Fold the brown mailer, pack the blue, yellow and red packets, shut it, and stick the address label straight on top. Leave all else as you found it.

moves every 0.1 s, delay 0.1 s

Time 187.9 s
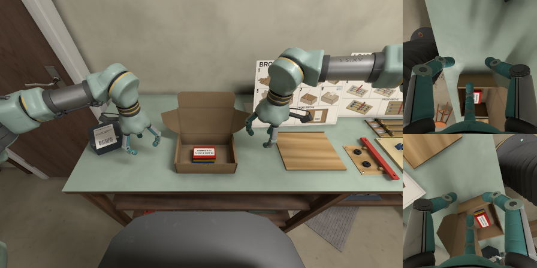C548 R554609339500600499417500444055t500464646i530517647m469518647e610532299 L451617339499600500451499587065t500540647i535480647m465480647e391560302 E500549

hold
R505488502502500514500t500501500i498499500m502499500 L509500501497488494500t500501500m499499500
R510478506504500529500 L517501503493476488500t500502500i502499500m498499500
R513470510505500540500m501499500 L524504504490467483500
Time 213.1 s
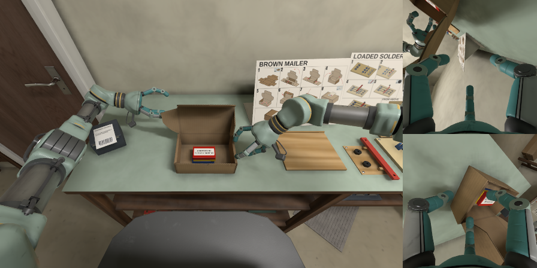C548 R540629339445584503417445505069t500457646i537522646m463521646e621557291 L463615384594531512467586538086t500551647i544475646m456474647e413587307 E500549

hold
hold
hold
R500506499 L500496492503500500500
R500513500 L500494486506500500500
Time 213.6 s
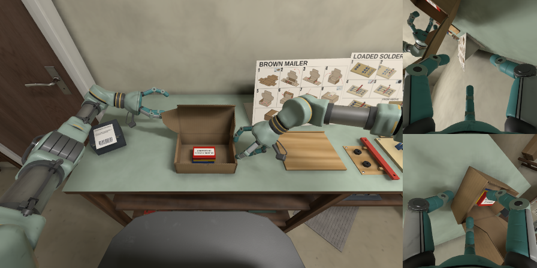C548 R540629339445584503417445505069t500457646i537522646m463521646e621557291 L463615384594531512467586538086t500551647i544475646m456474647e412588306 E500549

R500517499 L500494482
R500515499 L501495480504501500500
R500510499 L504496475502504500500
R500509498500500499500i499497501 L509498469501507500500e492513487
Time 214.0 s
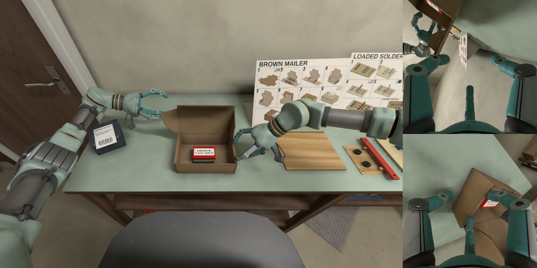C548 R540633339445583503417445505071t500457646i538524646m463521646e621559292 L463614380594531514466584543086t500551647i544475646m456474647e406592301 E500549

L516498466500509500500e495514488
Ri499494502 L523498467500510500500
Ri499493502m500498501 L530498472500509500500i501497500
L536498477500508500500
